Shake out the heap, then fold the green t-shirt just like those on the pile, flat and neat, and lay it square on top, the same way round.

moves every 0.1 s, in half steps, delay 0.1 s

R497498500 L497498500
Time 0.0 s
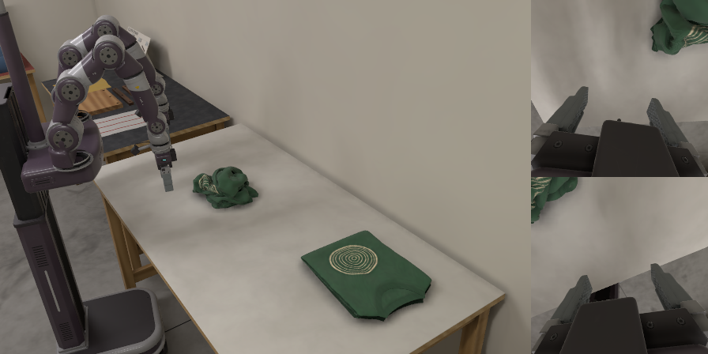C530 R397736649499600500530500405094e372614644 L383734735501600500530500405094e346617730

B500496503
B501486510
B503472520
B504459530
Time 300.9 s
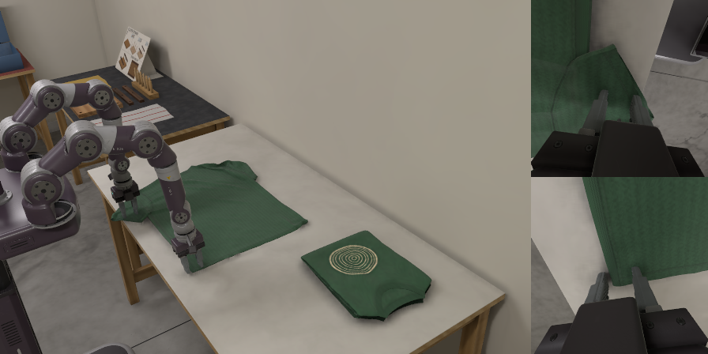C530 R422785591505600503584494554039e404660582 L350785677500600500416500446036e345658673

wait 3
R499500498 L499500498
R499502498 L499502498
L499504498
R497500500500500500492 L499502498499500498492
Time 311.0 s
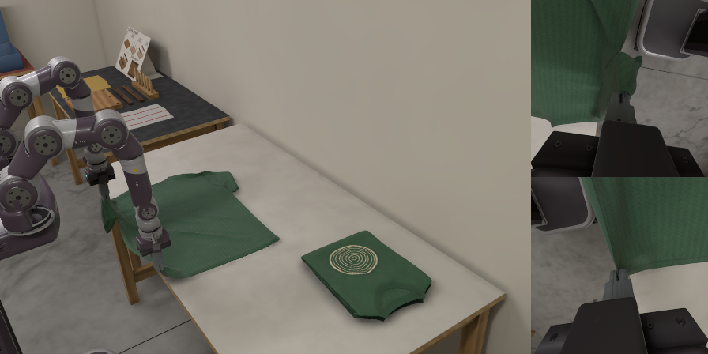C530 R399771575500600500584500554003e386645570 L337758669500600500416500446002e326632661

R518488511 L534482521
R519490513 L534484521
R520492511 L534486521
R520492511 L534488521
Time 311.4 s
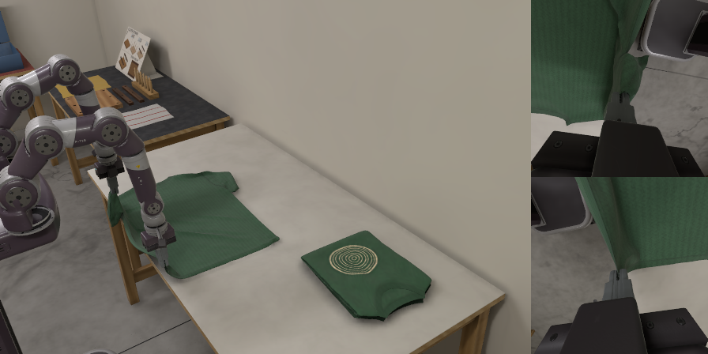C530 R403769578500600500584500554003e386644571 L345754673500600500416500446002e327631661

R522492513 L534490521
R523494514 L537490521
R522496513 L537494521
R519498513 L537496521
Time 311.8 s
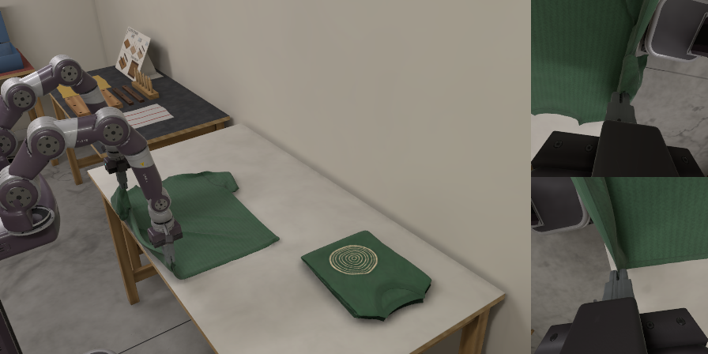C530 R408768581500600500584500554003e387645572 L352753677499600500416499446002e328633661

R520498514 L535502522
R520500511 L535506522
R520504511 L534510521
R520506511 L534512521
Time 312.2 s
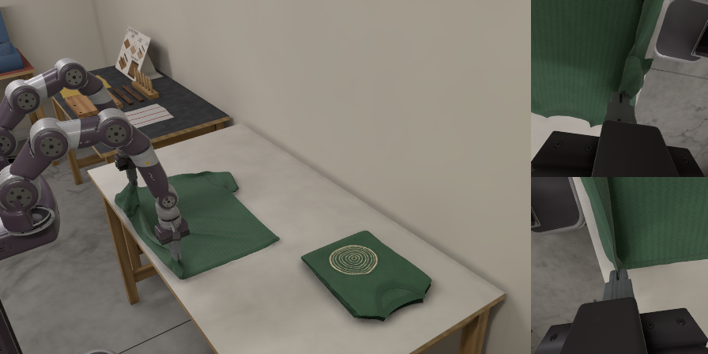C530 R413768584500600500584501554003e388647573 L360754682499600500416499446002e331637663

R520508511 L533516519
R519508510502500499500 L533518519
R518510511 L531520518
R518510511 L531522518
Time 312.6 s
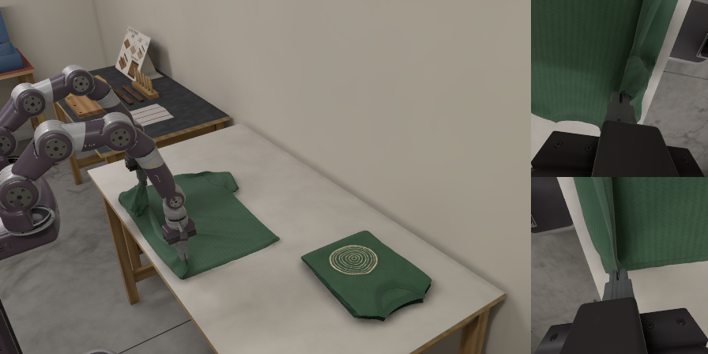C530 R418771587500600500584500554003e390650574 L369758687499600500416499446002e335645665

R518510511 L529524518
R515512508 L527526516
R515514508 L527528516
R515514508 L523532514
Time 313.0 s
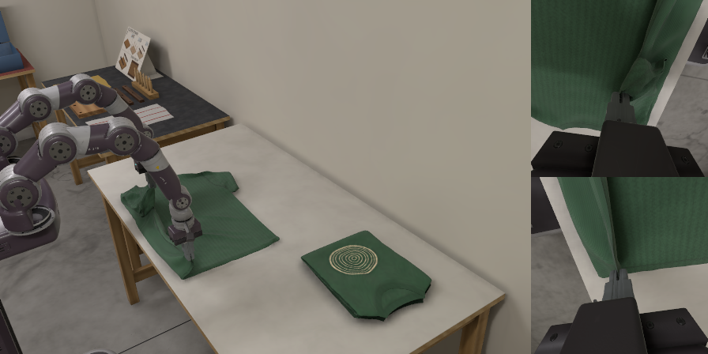C530 R422774589500600500584500554003e391655575 L375764691499600500416499446002e338654667

R512516508 L522534513
R511518506 L518534511
R511518506 L516536510
R510518505 L515538508
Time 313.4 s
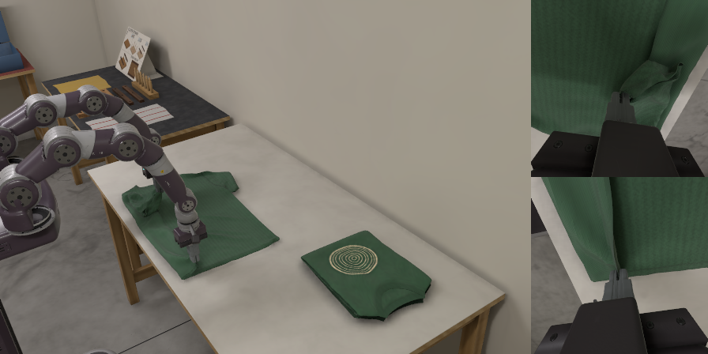C530 R425778590500600500584500554003e393660576 L380771693499600500416499446002e340665668

R505518503 L511540506
R505518503 L510536505
L505522503
hold
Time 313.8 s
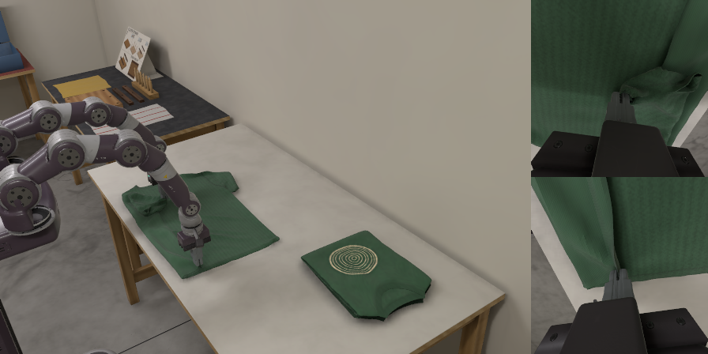C530 R427782591500600500584500554003e394664576 L382780695499600500416499446002e341674668

hold
R497498500
hold
hold
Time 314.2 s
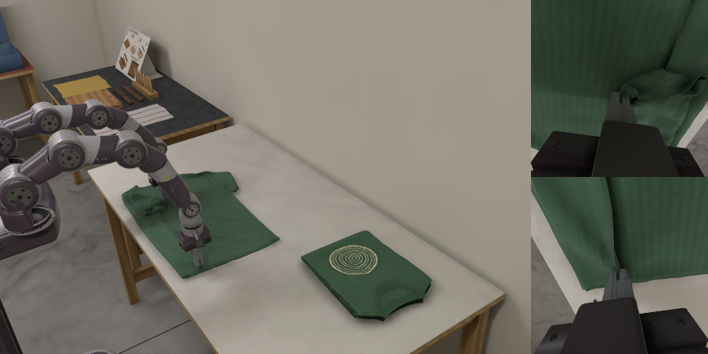C530 R426782592500600500584500554003e393664576 L383780695500600500416500446002e341674668

R499498498
hold
L503498503
R499500496 L511498509
L515498511
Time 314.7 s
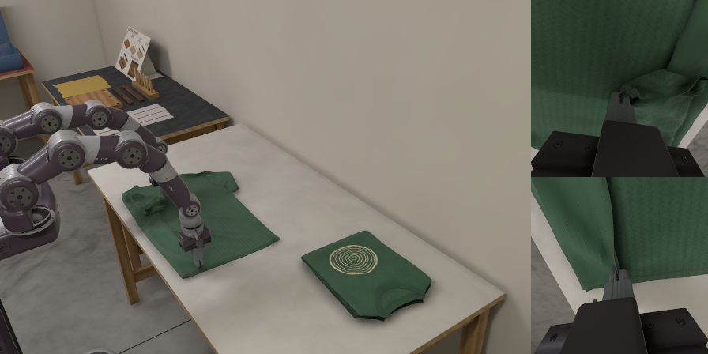C530 R427782591500600500584500554003e394664576 L384780696500600500416500446002e341676668

R499500496 L516498512
R499500496 L516498512
R498500494 L516498512
R498500494 L516498512
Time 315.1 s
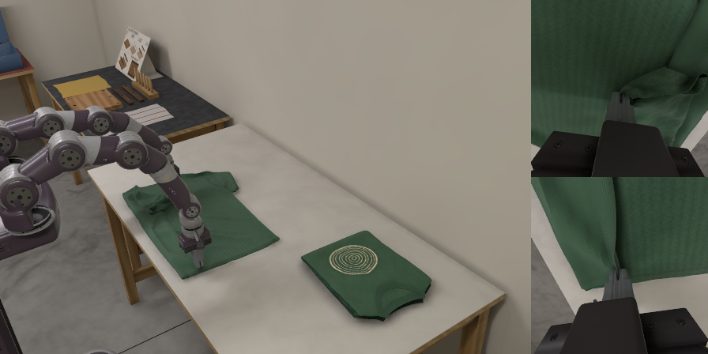C530 R427782590500600500584500554003e394665575 L388780699499600500416499446002e341682668

L516498512
R497498497 L509498508
hold
R499498498
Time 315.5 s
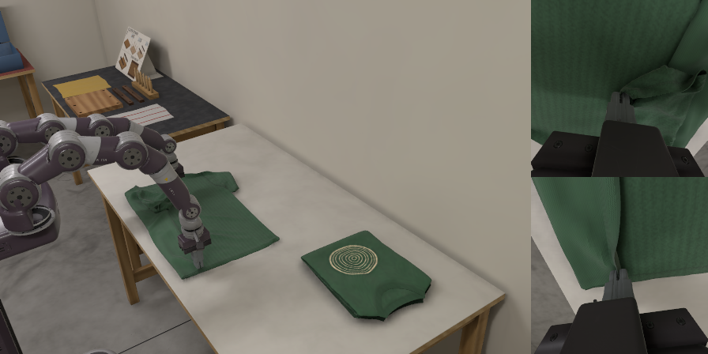C530 R427783590500600500584500554003e394665575 L390780701500600500416500446002e340688668

hold
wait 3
L495498497
hold
hold
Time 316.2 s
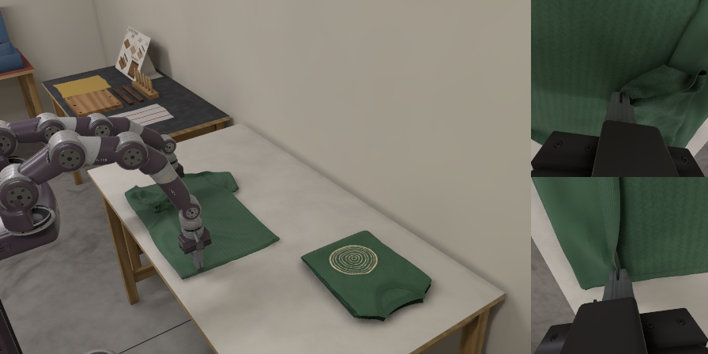C530 R427783590500600500584500554003e394665575 L390780701500600500416500446002e340687668

hold
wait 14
R499498498500500500515 L496496498500500500516
hold
hold
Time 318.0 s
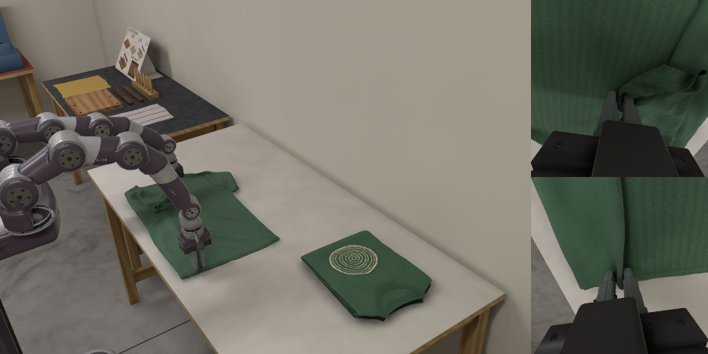C530 R427783590500600500584500554018e394665575 L390780701500600500416500446018e340687668

R497498500
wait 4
R500474500 L497474497
R501450502500500500504 L495450497500500497503
R501442502 L490440495
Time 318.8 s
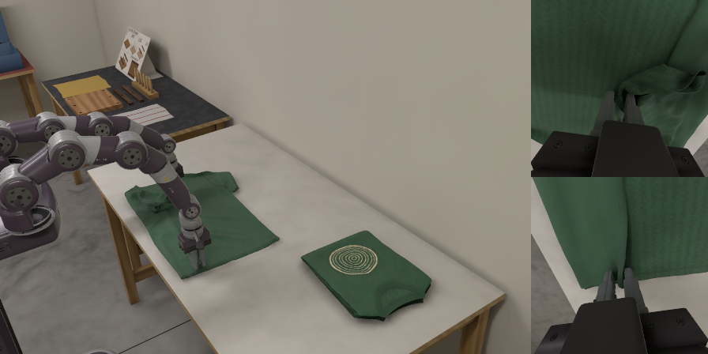C530 R427778590500600500584500554022e393660575 L390775701500600500416500446021e341679669

R503442503498500501505 L488442495500500500504
R505442503 L483444499
R508444503500500500504 L476448503500500500504
R508448503 L468450506
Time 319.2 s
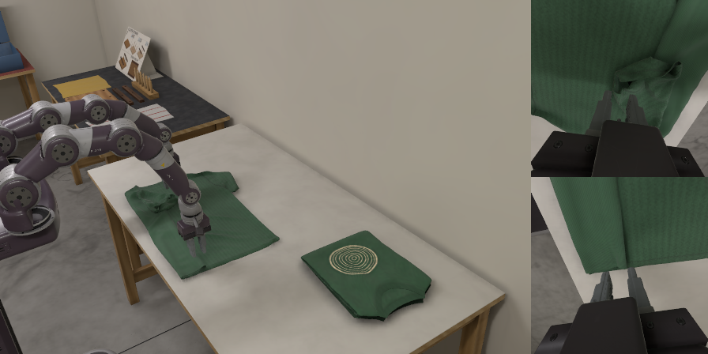C530 R428767591500600500584500554031e391651574 L387765700501600500416501446029e340664669

R507450502500500500504 L463454509498500501503
R508452503 L460458511
R510454502500500500503 L459462514500500500503
R510458502 L457464514
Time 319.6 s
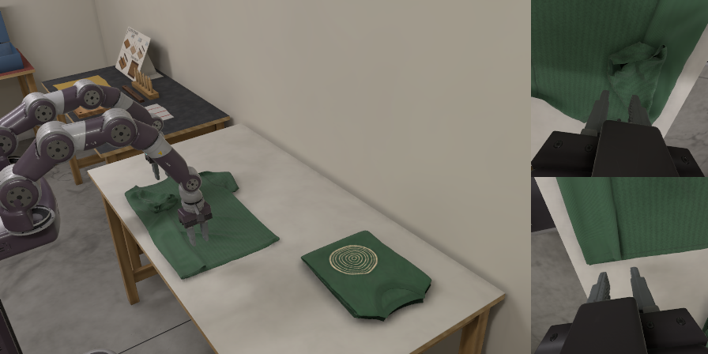C530 R431756592500600500584500554038e389644573 L380755703501600500416501446035e335652671

R510462502 L457468514
R504476502 L473480508
L489492502
hold
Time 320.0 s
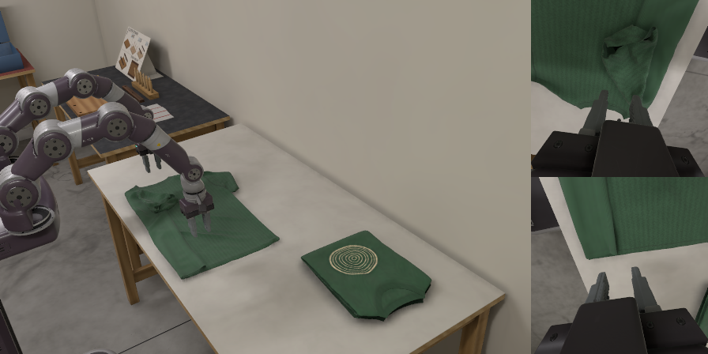C530 R432750592500600500584500554038e389641573 L373750705501600500416501446035e332647672

R499500498
hold
hold
R496498498
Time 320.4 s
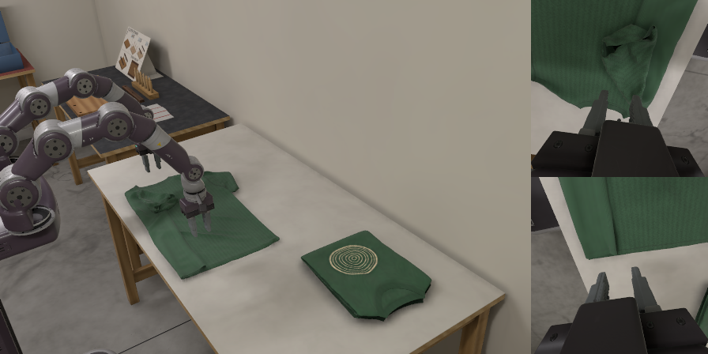C530 R432750592500600500584500554038e389641573 L373750705501600500416501446035e332647672

R496498498
hold
hold
B502500500
B509498500
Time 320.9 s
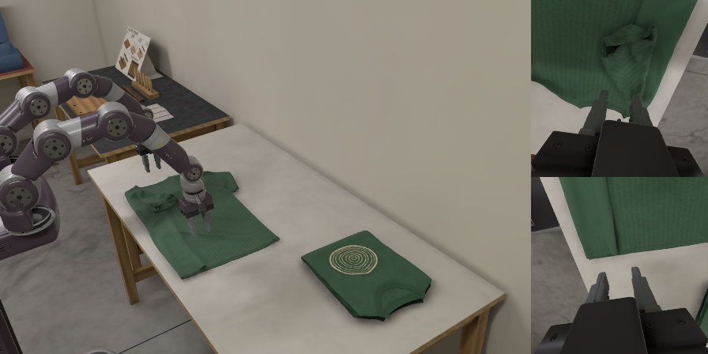C530 R432750592500600500584500554038e389641573 L373750705501600500416501446035e332647672

B520497500
B530495501
B539494501
B546492501
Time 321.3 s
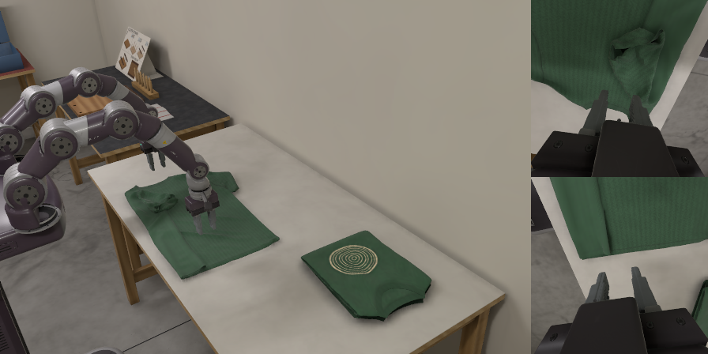C530 R441750596500600500584500554038e400642578 L381750709501600500416501446035e343647677

B551492501
R497498497 B555491502
B557491502
B556491501
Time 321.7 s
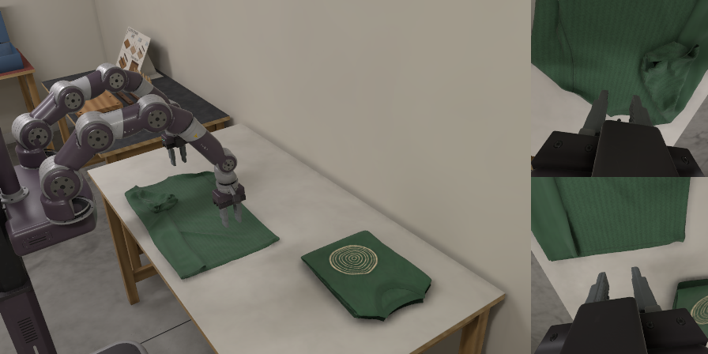C530 R462750606500600500584500555038e422641588 L402750719501600500416501445035e365647687

B553491501
B549492501
R495496497500500500500 B542493501
B534495501
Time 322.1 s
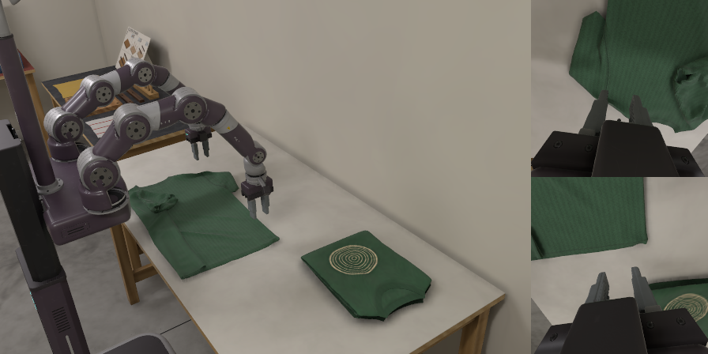C530 R485751616500600500584500555038e442641597 L425751729501600500416500445035e384647695

B525496501
B515497500
R496496498
hold
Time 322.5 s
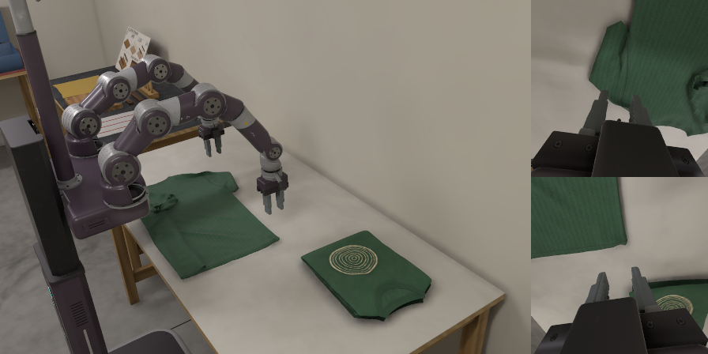C530 R492750620500600500584500555038e448641600 L432751732501600500416501445035e391646698

hold
hold
hold
hold
